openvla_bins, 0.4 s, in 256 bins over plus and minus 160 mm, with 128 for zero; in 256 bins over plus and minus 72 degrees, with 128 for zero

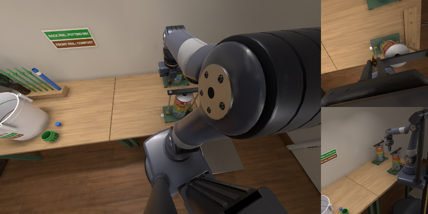R 48 -127 563, 0 49 87, 98 -16 9, 16. Base. Head -23 61. Camera 1555, 0 -49 -87

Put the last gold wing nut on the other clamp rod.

129 128 129 128 128 128 19 128 128 128 128 128
